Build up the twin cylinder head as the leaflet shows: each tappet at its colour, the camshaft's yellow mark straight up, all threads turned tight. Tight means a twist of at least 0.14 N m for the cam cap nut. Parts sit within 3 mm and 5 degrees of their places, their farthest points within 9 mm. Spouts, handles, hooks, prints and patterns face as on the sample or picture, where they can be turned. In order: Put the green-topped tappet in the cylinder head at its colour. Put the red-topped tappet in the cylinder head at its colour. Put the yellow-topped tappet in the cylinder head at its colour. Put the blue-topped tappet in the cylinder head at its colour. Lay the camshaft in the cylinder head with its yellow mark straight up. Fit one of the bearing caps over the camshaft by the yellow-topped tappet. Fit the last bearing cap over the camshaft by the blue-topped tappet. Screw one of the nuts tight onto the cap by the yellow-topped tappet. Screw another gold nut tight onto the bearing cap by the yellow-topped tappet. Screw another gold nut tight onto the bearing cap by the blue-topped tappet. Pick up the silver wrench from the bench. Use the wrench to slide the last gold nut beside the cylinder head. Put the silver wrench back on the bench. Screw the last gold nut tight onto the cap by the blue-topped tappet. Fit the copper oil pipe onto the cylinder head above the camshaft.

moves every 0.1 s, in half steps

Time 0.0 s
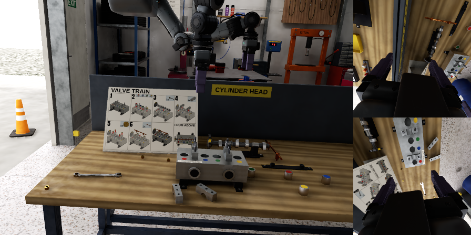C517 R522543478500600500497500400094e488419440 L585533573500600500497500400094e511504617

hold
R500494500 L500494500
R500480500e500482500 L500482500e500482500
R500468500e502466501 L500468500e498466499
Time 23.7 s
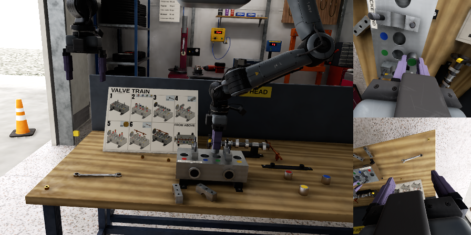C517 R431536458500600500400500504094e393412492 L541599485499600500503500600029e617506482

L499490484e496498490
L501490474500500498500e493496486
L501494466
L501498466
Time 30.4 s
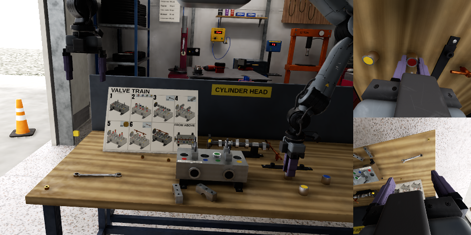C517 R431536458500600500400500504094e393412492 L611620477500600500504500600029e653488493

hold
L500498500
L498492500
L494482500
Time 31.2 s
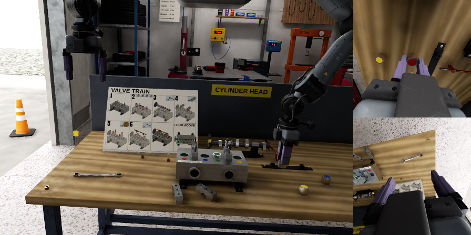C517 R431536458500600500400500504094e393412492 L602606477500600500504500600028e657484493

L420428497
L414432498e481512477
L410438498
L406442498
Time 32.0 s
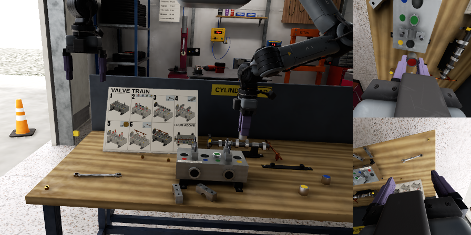C517 R431536458500600500400500504094e393412492 L564581476500600500504500600028e638497484

L396464498e387522425
L394470496e380496401
L394480498e376478401
L396490498e377472419
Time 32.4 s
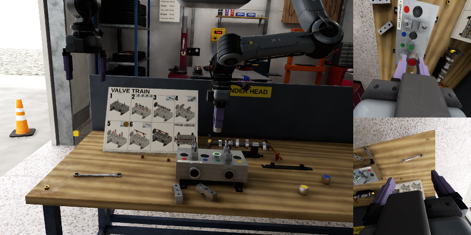C517 R431536458500600500400500504094e393412492 L540575476500600499503501600028e612497465

L398508500e379470441
L400526500502500500500e386468457
L414548498e405480482
L432566497e428502511
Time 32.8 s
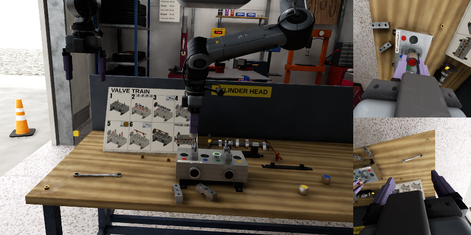C517 R430536458500600500400500504094e393412492 L516582475501600500503500600028e586491455

L454574500e457520530
L474572503e477524533
L490552500
L498528500
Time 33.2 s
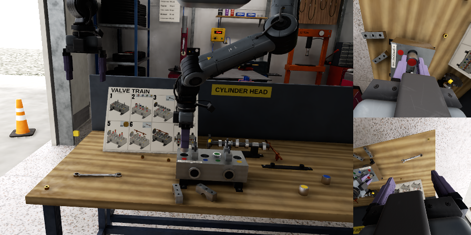C517 R431536458500600500400500504094e393412492 L511595475500600500503500600028e579495461

L500512500
L502504502
hold
hold
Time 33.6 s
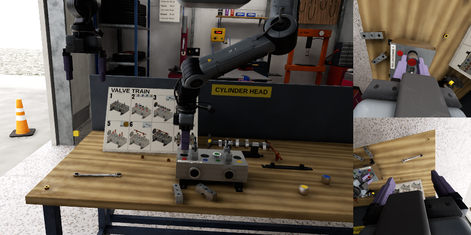C517 R431536458500600500400500504094e393412492 L511597475500600500503500600028e579496462

L500500500
hold
L500502502
L502504502
L502510500
L502514500
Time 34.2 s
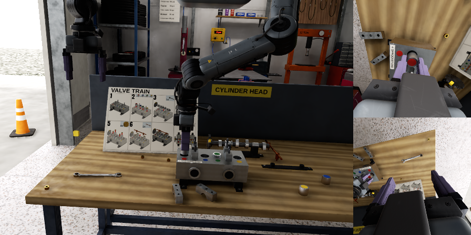C517 R431536458500600500400500504094e393412492 L512598476500600500503500600028e579496462

L500520500
L500524500
L502520502
L502512502
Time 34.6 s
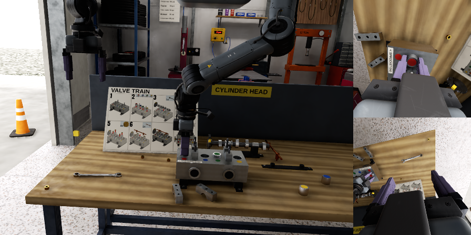C517 R431536458500600500400500504094e393412492 L511602476500600500503500600028e578497464

hold
L502502500
hold
hold
L502500502500500500522
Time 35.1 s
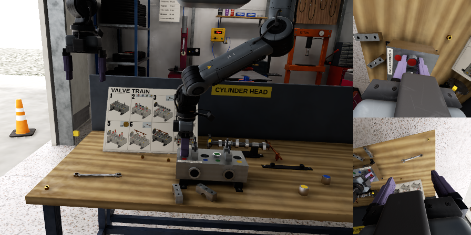C517 R430536458500600500400500504094e393412492 L511603476500600500503500600028e577497464

hold
hold
hold
hold
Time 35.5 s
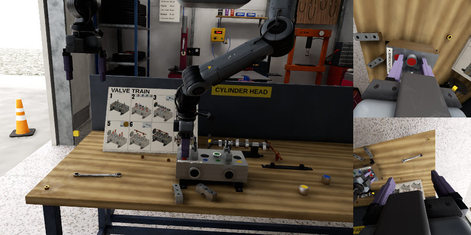C517 R431536458500600500400500504094e393412492 L512603476500600500503500600044e578497464

hold
L500498498
L500490498
L500476498
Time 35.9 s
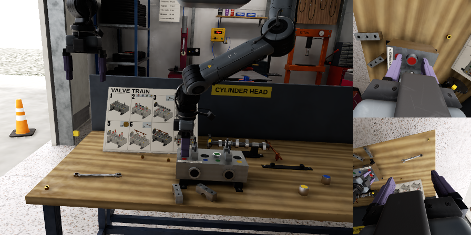C517 R431536458500600500400500504094e393412492 L512602476500600500503500600050e578497464

L506452498
L518430497
L540424490e547480468
L561432483e563476465
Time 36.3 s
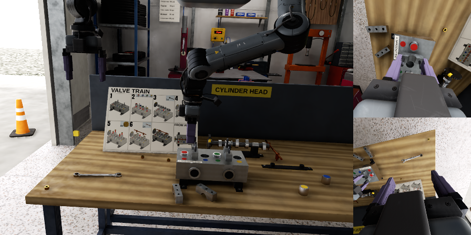C517 R430536458500600500400500504094e393412492 L518587474499600500503500600050e585494459

L585450478
L599470478
L605486476
L607498476
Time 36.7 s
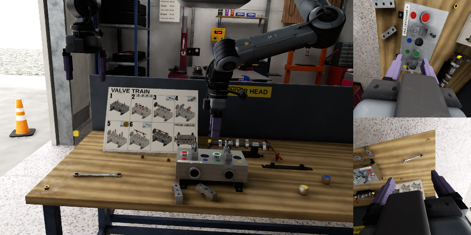C517 R431536458500600500400500504094e393412492 L539581469499600500503500600050e606489454

L607508476
L607514476e598466508
L605520474
L603524474
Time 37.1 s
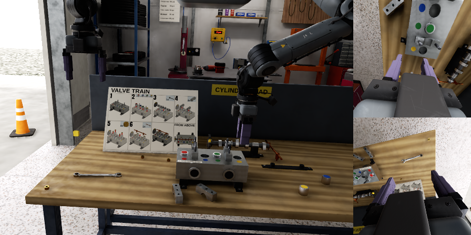C517 R431536458500600500400500504094e393412492 L563584463500600500503500600050e629482456

L603528478
L601532478
L601536476e559470528
L599540476e547474524
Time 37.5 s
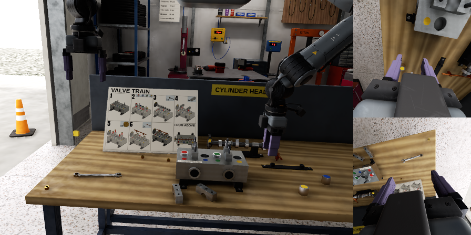C517 R431536458500600500400500504094e393412492 L586592458500600500503500600050e644476463

L597544474e539482524
L593550476e527492523
L587556480e515502519
L575560483e503512514
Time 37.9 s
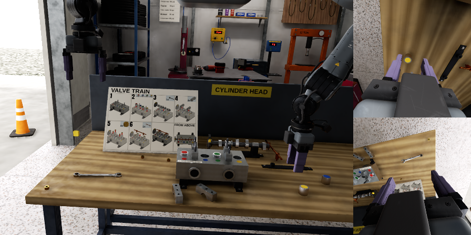C517 R431536458500600500400500504094e393412492 L606604453500600500503500600050e650474468

L556558488e492518506
L536548491
L516530495
L506514498
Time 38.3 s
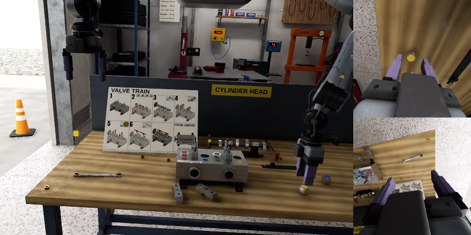C517 R431536458500600500400500504094e393412492 L613613451500600500503500600050e648478469

hold
hold
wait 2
L502506500
L504514500
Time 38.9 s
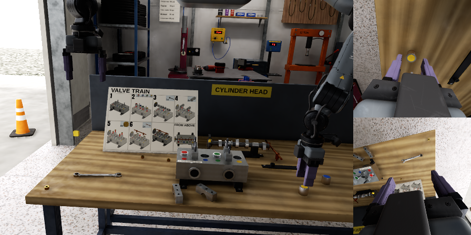C517 R431536458500600500400500504094e393412492 L613613451500600500503500600050e648478469

L504522500
L504526498
L502524496
L502520498
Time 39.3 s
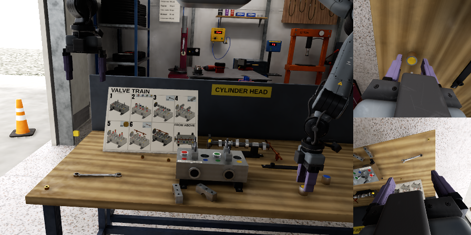C517 R431536458500600500400500504094e393412492 L614619451500600500503500600050e645482469

L500512500
hold
hold
L500498500500500500460
L500498500500500500460
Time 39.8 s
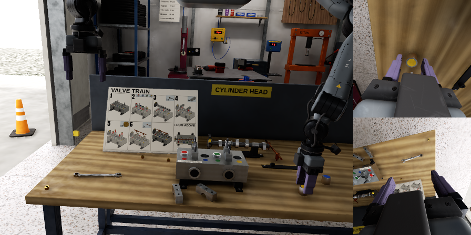C517 R431536458500600500400500504094e393412492 L614620451500600500503500600050e644483469

L502500500500500500460
hold
L500500500
hold
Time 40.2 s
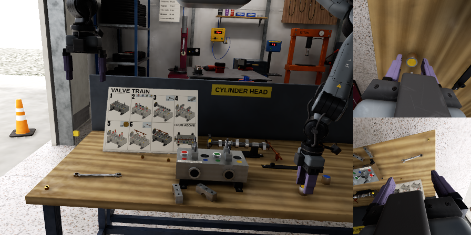C517 R431536458500600500400500504094e393412492 L614620451500600500503500600050e644483469

hold
L500500500500500500460
hold
hold
hold
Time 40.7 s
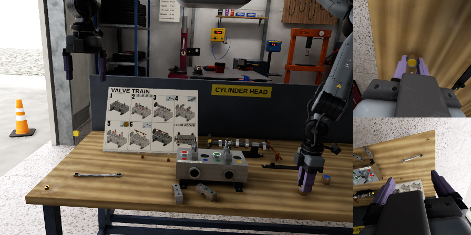C517 R431536458500600500400500504094e393412492 L614620451500600500503500600028e644483469

L498494500
L494484502
L480464509
L465448515
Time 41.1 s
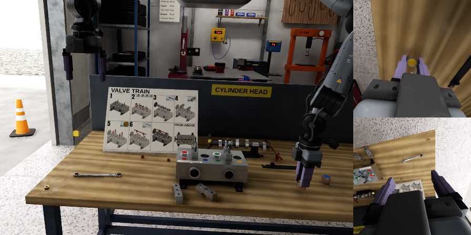C517 R431536458500600500400500504094e393412492 L611614452500600500503500600028e646481469

L443442524
L425440531e504484490
L415446535e491494484
L409454538500502500500
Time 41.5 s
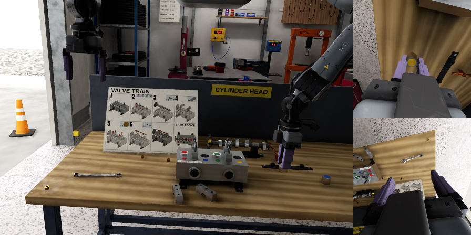C517 R431536458500600500400500504094e393412492 L594602459500600500503500600028e648477468

L406460542
L404466542
L404474542
L406482542e437536483
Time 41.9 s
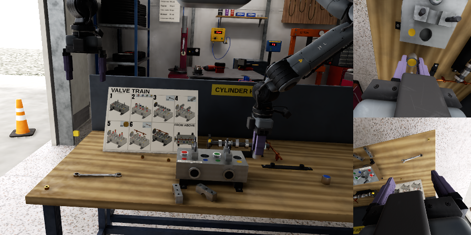C517 R431536458500600500400500504094e393412492 L573595469500600500504500600028e640483465

L417496537500500498500
L433508527
L459512518
L482510509
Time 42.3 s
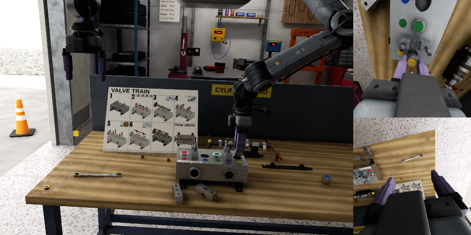C517 R430536458500600500400500504094e393412492 L560596474501600500504500600028e628490463

L496506502
hold
L500500500
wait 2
L500500500
L500502500
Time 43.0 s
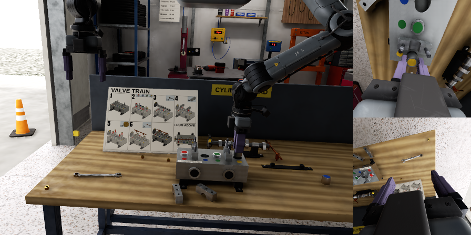C517 R431536458500600500400500504094e393412492 L560597474501600500504500600028e627490464

L500506500500500502500
L500508500
L500514498
L498520498
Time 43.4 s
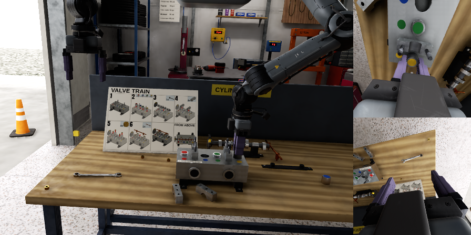C517 R431536458500600500400500504094e393412492 L560600474500600500504500600028e627491464

L500522500
L500520500
L500512500
L500506500
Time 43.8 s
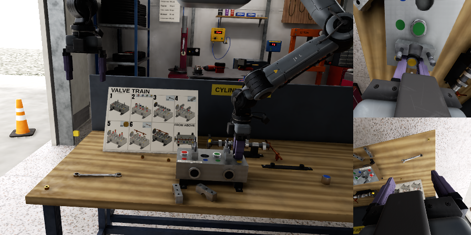C517 R431536458500600500400500504094e393412492 L560603474500600500504500600028e625492465

hold
hold
L500504500500500500522
hold
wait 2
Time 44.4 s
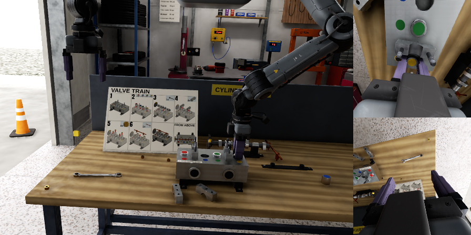C517 R431536458500600500400500504094e393412492 L560603474500600500504500600031e625492465

hold
hold
hold
hold
L500498500
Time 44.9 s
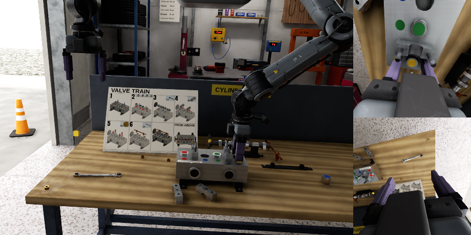C517 R431536458500600500400500504094e393412492 L560604474500600500504500600050e625492465

L504490500
L514482499
L538472498e538474494
L560464498
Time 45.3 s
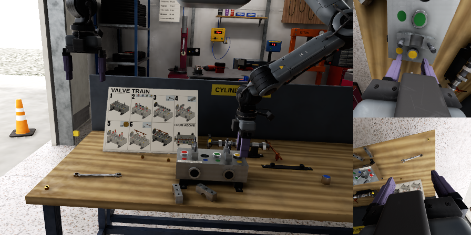C517 R430536458500600500400500504094e393412492 L566599474500600500504500600050e630489464

L586470496
L602482498
L608494498
L608502496e569450529
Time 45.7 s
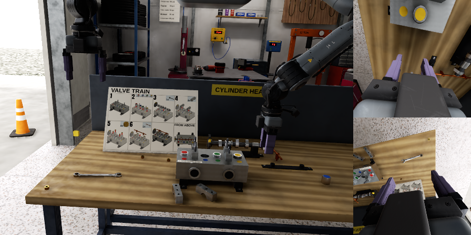C517 R431536458500600500400500504094e393412492 L588596473500600500504500600050e647479469

L608510496e559452530
L608514496e553458534
L608518496e546464536
L608522496500498500500e537470532
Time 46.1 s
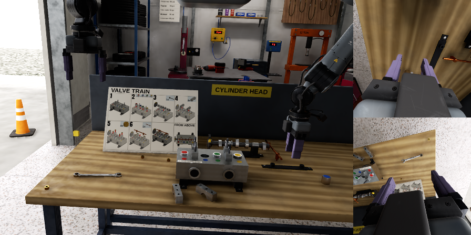C517 R431536458500600500400500504094e393412492 L612599472500600500504500600050e659470476

L606526498
L604532496
L598538496
L586542498
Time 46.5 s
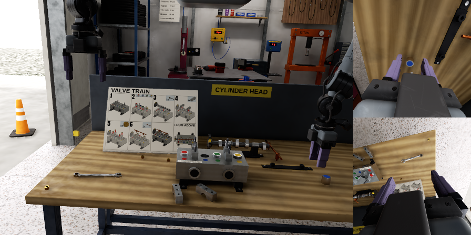C517 R431536458500600500400500504094e393412492 L635607471500600500503500600050e664467482

L562542499
L540536498
L518522497
L506508500
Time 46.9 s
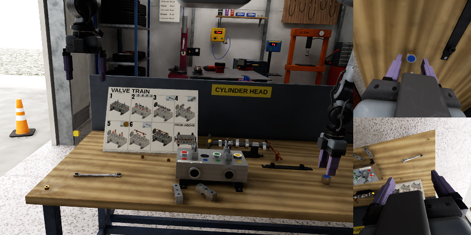C517 R431536458500600500400500504094e393412492 L642613471500600500503500600050e662471482

L500502500
hold
hold
L504506500
L506512498
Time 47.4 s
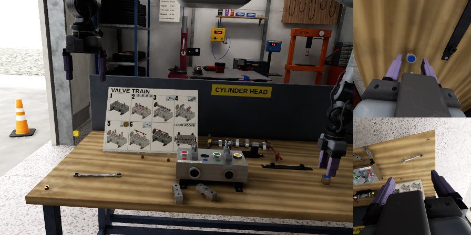C517 R431536458500600500400500504094e393412492 L643614471500600500503500600050e662471482

L506520500e486514491
L506526500
L504524500
L502518500
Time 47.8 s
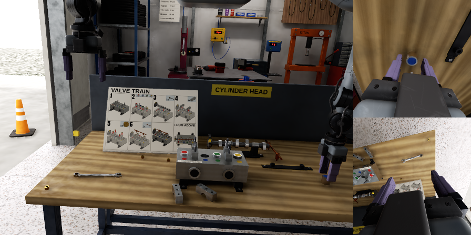C517 R431536458500600500400500504094e393412492 L644619471500600500503500600050e658475481

L500510500
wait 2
L500500500500500500460
L500500500500500500460
L500500500500500500460
